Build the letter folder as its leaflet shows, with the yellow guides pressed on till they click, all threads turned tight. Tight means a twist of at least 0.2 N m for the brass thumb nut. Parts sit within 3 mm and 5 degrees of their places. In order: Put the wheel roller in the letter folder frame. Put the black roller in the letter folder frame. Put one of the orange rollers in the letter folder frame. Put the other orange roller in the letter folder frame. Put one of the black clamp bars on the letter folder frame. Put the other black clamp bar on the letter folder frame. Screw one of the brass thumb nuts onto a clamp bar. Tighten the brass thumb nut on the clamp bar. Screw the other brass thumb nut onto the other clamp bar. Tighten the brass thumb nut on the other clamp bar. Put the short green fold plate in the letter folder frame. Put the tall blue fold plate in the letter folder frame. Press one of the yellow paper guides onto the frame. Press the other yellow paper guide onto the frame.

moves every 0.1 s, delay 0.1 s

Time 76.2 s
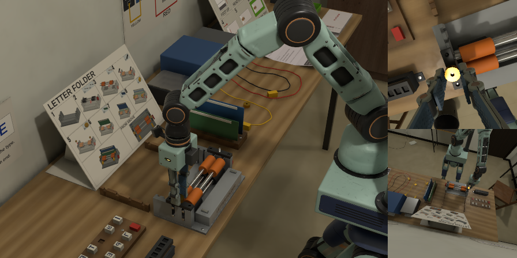C536 R491764535501600500569499572024e555635529

R500500499500555501500
R500500499500555500500
R500500499500556500500e501505479
R500500499500556500500
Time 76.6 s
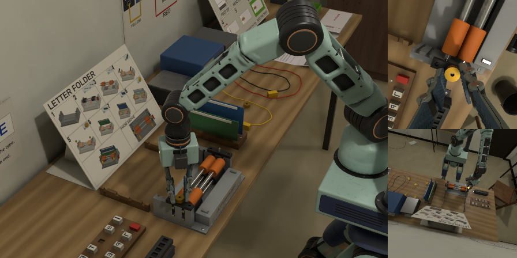C536 R491764535501600500600499496024e555636521

R500500499500555500500
R500500499500555500500
R500500499500556500500
R500500499500555500500
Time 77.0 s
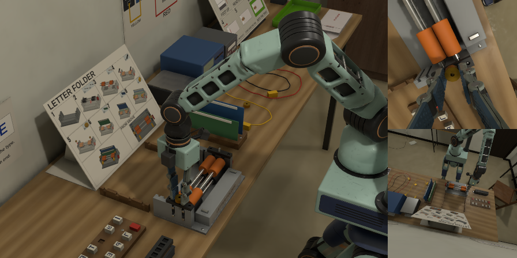C536 R491764535501600500563500422024e556639513

R500500499500556500500
R500500499500555500500e500512478
R500500499500552500500
R500500500500532500500
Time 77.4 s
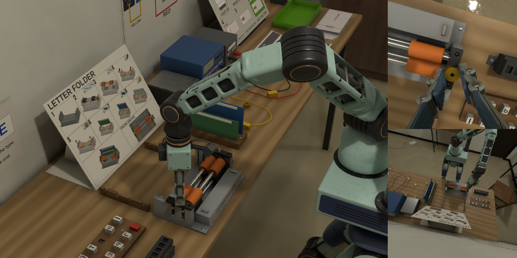C536 R491764535500600500485500401024e556644504

R500500500500511500500
hold
hold
R500500500500500500516
hold
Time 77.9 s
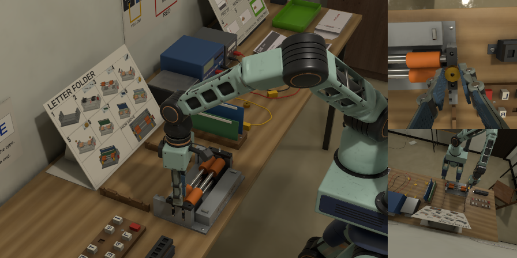C536 R491764535500600500476500403024e556644503

hold
hold
R500500500500496500500
R500500500500478500500
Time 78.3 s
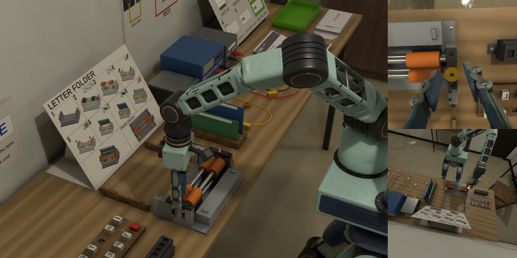C536 R491764535500600500476500403041e556644503

R500500500500458500500
R500500501500449500500
R500500500500447500500
R500500500500448500500
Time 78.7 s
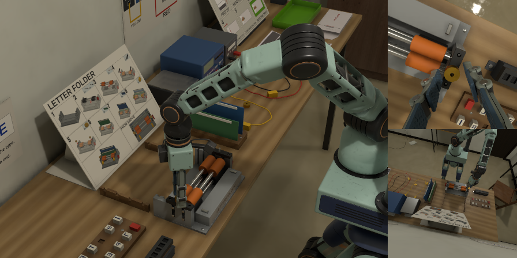C536 R491764535501600500538500407040e556640510

R500499500500448500500
R500499500500448500500
R500500500500447500500
R500500500500447500500
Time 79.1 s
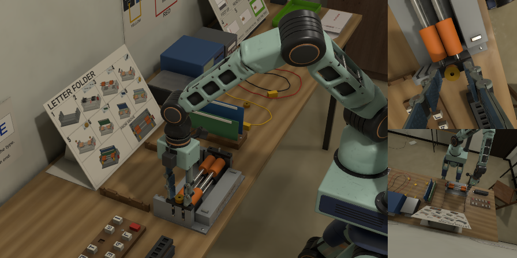C536 R491764535501600501593500462040e556637518

R500500500500448500500
R500500500499448500500
R500500500499447500500
R500500500500447500500
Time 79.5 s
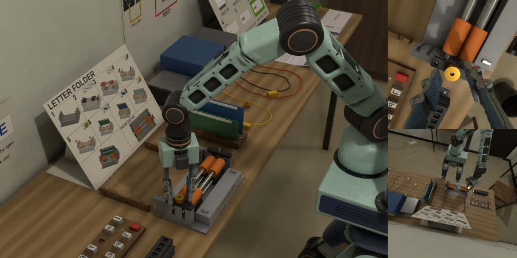C536 R491764535500600500591500540040e555635527

R500500500500448500500e499498512
R500499500500448500500
R500500500500448500500
R500500500500448500500
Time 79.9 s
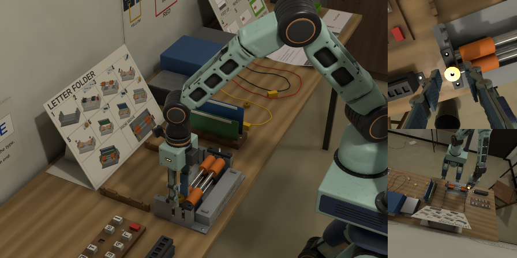C536 R491764535500600500535500594040e555634533

R500500500500448500500
R500500500500447500500
R500500500500447500500
R500500500500447500500
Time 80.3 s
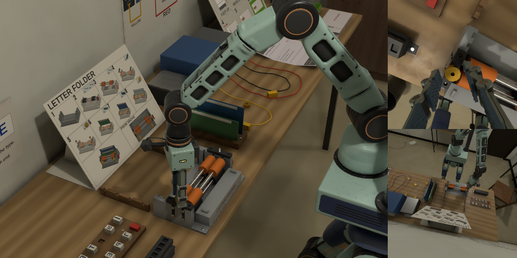C536 R491764535500600500457500590040e555634540

R500500500500448500500
R500500500500448500500
R500500500500448500500
R500500500500448500500
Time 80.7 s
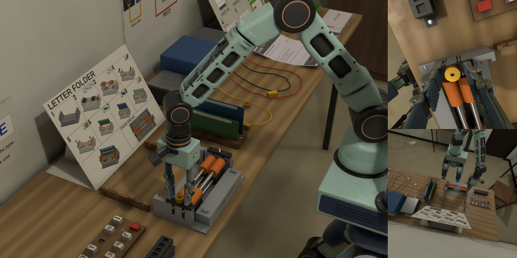C536 R491764535500600500405500532040e554634547

R500500500500448500500
R500500501500448500500
R500500501500447500500
R500500500500448500500e499504514
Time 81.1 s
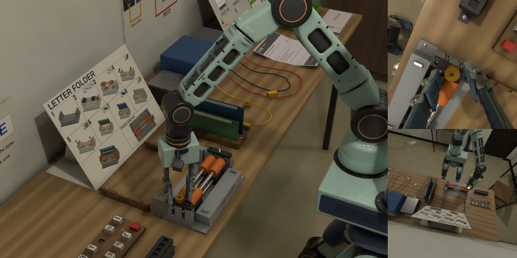C536 R491764535500600500411501454040e553636555

R500500499500448500500
R500500499500447500500
R500500501500447500500
R500500501500448500500
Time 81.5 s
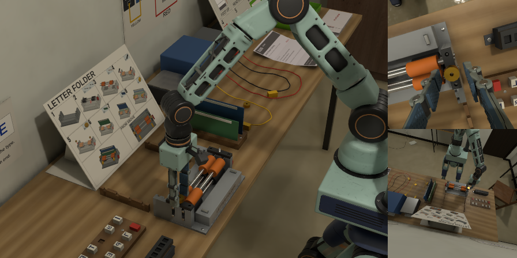C536 R491764535501600500472501404040e553638562

R500501500500452500500
R500501500500470500500
R500500500500490500500
hold
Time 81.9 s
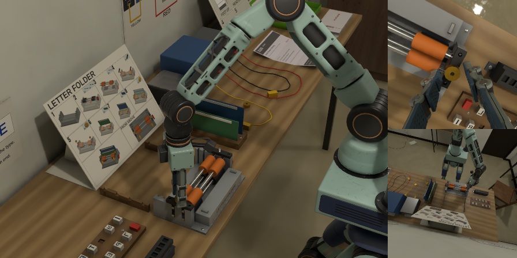C536 R490764535500600501527500404041e552640567

hold
R500500500499501500460
hold
R501500500500500500500
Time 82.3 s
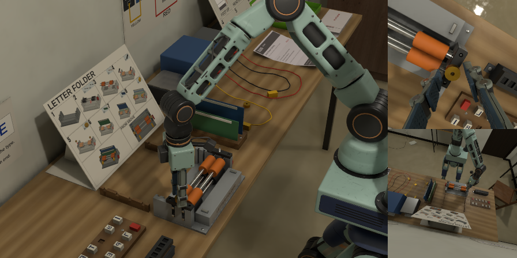C536 R490764535500600500527500404037e552640567

R500500499
R500500500
hold
R500500500500504500500
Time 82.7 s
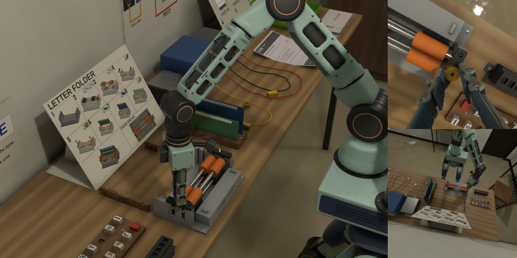C536 R491764535500600500527500404024e552640567

R500500500500524500500
R500500500500545500500
R500500500500553500500
R500500500500556500500
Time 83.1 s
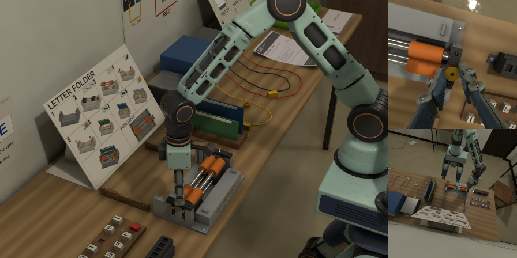C536 R491764535500600500492500400024e553639563

R500500500500555500500
R500500500500555500500
R500500500500555500500
R500500500500556500500e501496479
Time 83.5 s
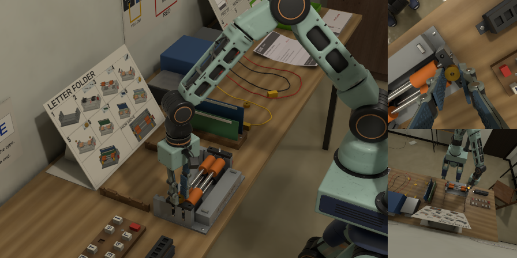C536 R491764535500600500414500449024e554636554

R500500500500556500500
R500501499500556500500
R500501499500555500500
R500501499500555500500
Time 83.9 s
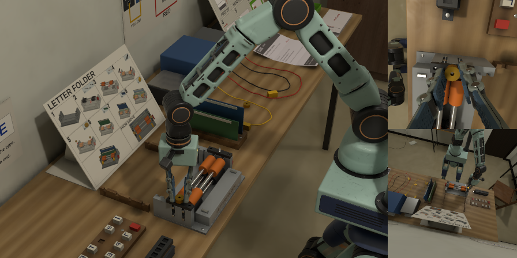C536 R491764535500600500405500531024e554634545

R500501500500555500500
R500501500500556500500
R500501500500556500500
R500501500500556500500
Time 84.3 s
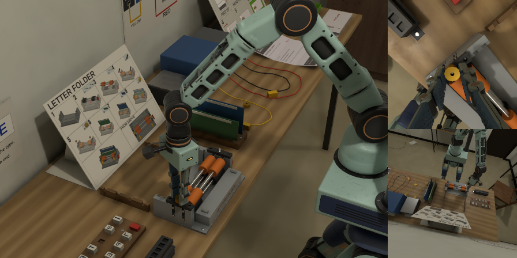C536 R491764535501600500460500592024e555634538

R500501500500556500500
R500501500500555500500e501501480
R500501500500556500500
R500501500500556500500
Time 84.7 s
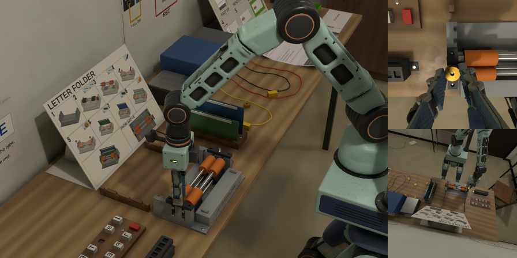C536 R491764535501600500543499590024e555635530

R500501500500555500500
R500501500500556500500
R500501500500556500500
R500501500500555500500
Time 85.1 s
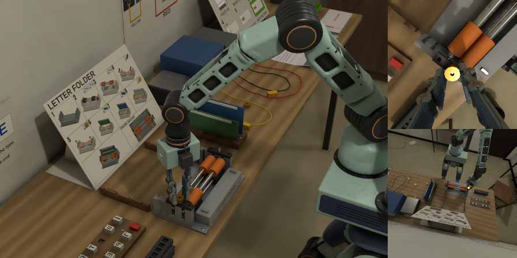C536 R491764535501600500596499527024e555636523

R500501500500556500500
R500501500501555500500
R500501500501556500500
R500501500500555500500e500509478
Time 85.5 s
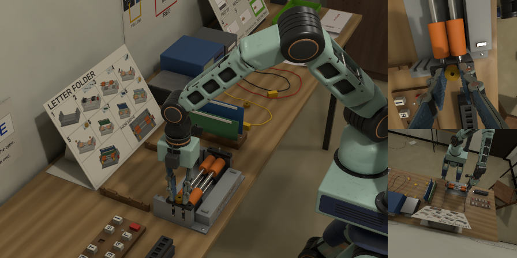C536 R491764535501600500584500446024e555638515

R500502500500555500500
R500502500501556500500
R501502500501556499500
R501502500500552499500
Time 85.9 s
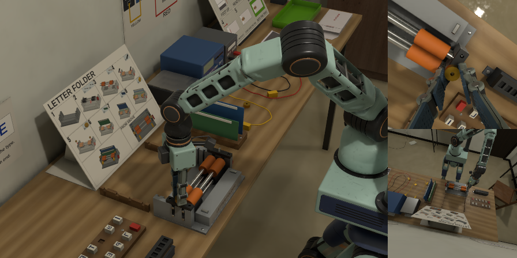C536 R491764535500600500514500401024e556643506

R501502500500532500500
hold
hold
hold
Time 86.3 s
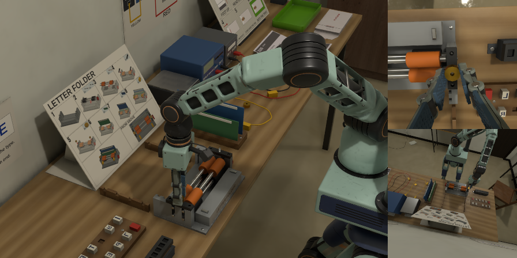C536 R490764535500600500475500403024e556644503

R500502499500499499516
hold
R500501500
R501500501500500500500
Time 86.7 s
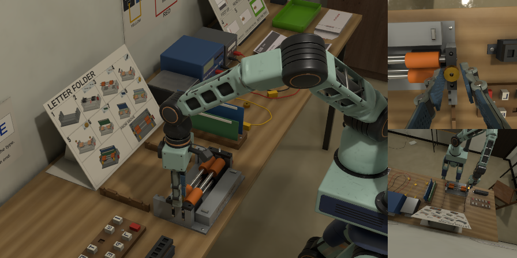C536 R490764535501600500475500403040e555645503

R501500500500488500500
R500500500500467500500
R500499500500452500500
R500499500500448500500
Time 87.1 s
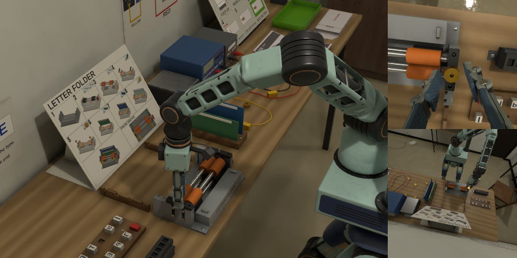C536 R491764535501600500498500400041e555643505

R500500500500448501500
R500500500500447500500
R500500500500447500500
R499500500500448500500
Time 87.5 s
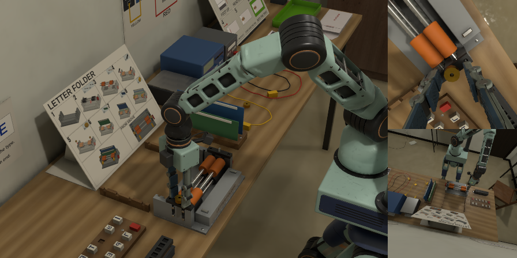C536 R491764535501600501577500437040e555638515

R500500501500447500500
R500499500499447500500
R500500500500449500500e499496514
R500500500500449500500
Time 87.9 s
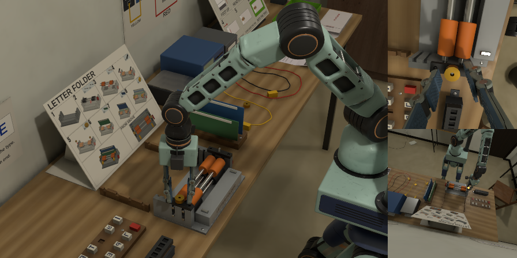C536 R491764535500600500599500511040e555636523

R500500499500447500500
R500500501500447500500
R500500500500448500500
R500500500500448500500
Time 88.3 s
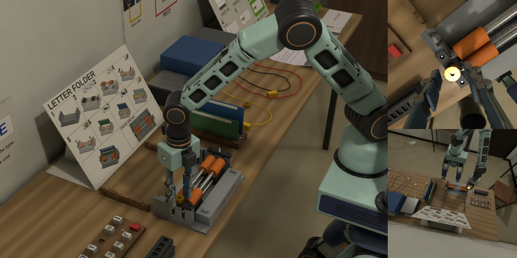C536 R491764535500600500561500580040e555634530

R500499500500448500500
R500499500500448500500
R500500500500448500500
R500501500500448499500
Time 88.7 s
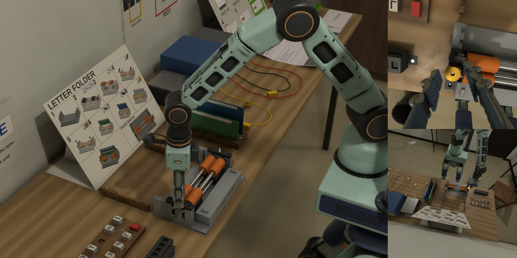C536 R491764535500600500486500599041e555634538

R500500500500447499500
R500500500500448500500
R500500500500448500500e500501513
R500500500500448500500
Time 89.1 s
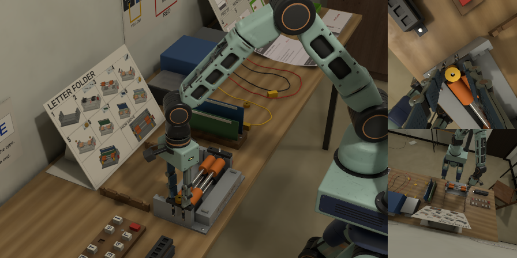C536 R491764535500600500419500559040e554634544

R500500500500447500500
R500500501500447500500
R500500500500448500500
R500500500500447500500
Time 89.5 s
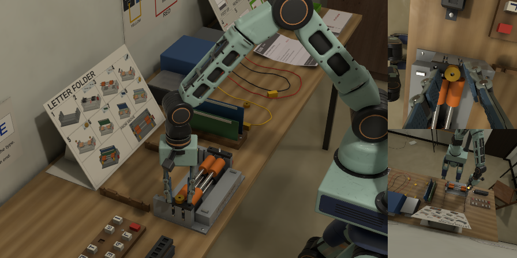C536 R491764535500600501402501482040e554635552

R500501500500448500500
R500500500500449500500
R500500500500448500500
R500500500500448500500
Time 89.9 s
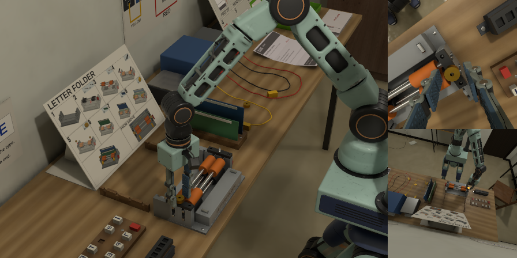C536 R491764535500600501444501417040e553638559

R500500500500448500500e499506516
R500500500500447500500
R500500500500460500500
R500500501500481500500
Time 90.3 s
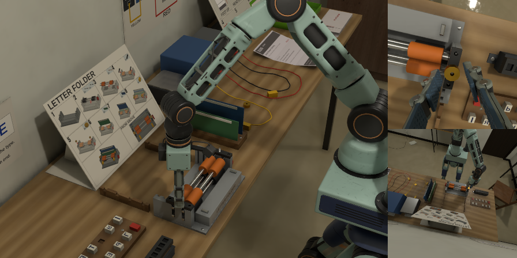C536 R491764535500600501518501402041e552640566

hold
hold
hold
R500500499499500500460
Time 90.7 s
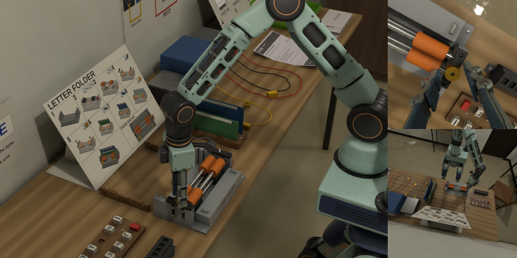C536 R491764535500600501527501404041e552640567

hold
hold
hold
R500500500
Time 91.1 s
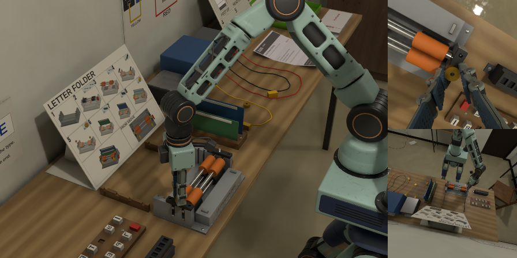C536 R491764535500600500528500404025e552641567

hold
R500500500500513500500
R500500500500536500500
R500500500500551499500
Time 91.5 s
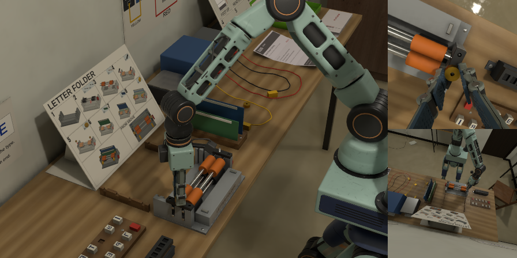C536 R491764535500600500503500400024e553639565

R500500500500555499500
R500500500500555500500
R500501500500556500500
R500501500500556500500
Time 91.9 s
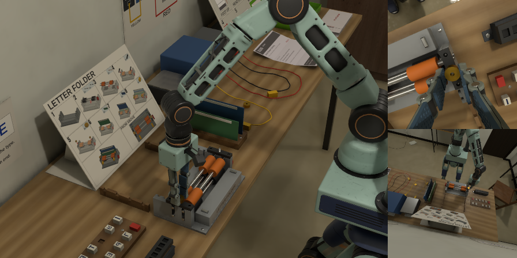C536 R491764535500600500427500432024e553637557

R500501500500556500500e501495477
R500501500500556500500
R500501499501556500500
R500501499500555499500
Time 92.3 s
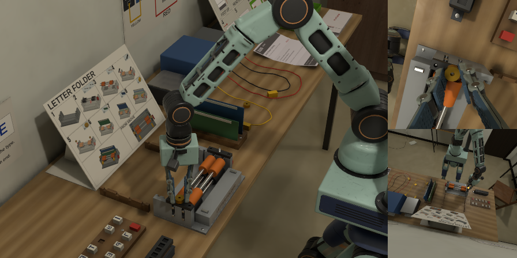C536 R491764535500600500400500499024e554635550

R500501500500556499500
R500501500500555500500
R500501500500555500500
R500501500500556499500
